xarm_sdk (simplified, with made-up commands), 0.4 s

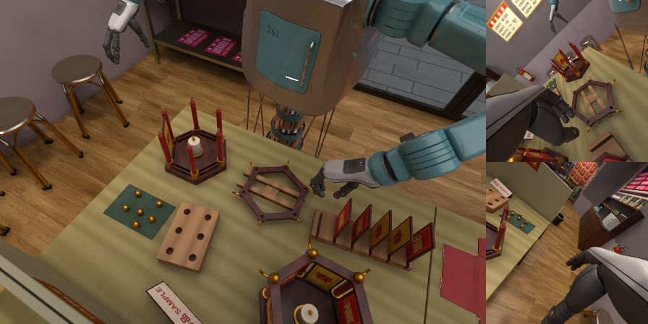R 400 -380 1035, 0 0 -100, 100 0 0, 96, tips 15 -12 123, 24 105 124, 6 106 125. L 384 332 971, 1 0 -100, -41 91 0, 18, tips 15 -30 125, 24 -63 125, 7 -63 126. Base. Camera 762 377 1500, -47 -38 -80, -66 75 3
right.set_servo_cartesian([400.0, -380.1, 1035.1, -180.0, -0.1, 90.0])
right.set_gripper_position(850)
right.move_thumb(15.1, -12.0, 123.1)
right.move_index(24.0, 105.4, 124.3)
right.move_middle(6.2, 106.3, 125.3)
left.set_servo_cartesian([383.8, 332.2, 971.3, 180.0, 0.4, -155.9])
left.set_gripper_position(161)
left.move_thumb(14.8, -30.1, 124.5)
left.move_index(23.5, -63.4, 125.2)
left.move_middle(6.7, -63.1, 125.5)
base.move(0.0, 0.0, 0.0)

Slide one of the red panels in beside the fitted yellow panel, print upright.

right.set_servo_cartesian([400.1, -380.1, 1035.1, -180.0, 0.0, 90.0])
right.move_index(24.1, 105.5, 124.3)
right.move_middle(6.1, 106.3, 125.3)
left.set_servo_cartesian([371.1, 388.7, 965.9, 180.0, 0.2, -158.0])
left.set_gripper_position(160)
left.move_thumb(15.0, -29.7, 124.5)
left.move_middle(6.6, -63.2, 125.5)
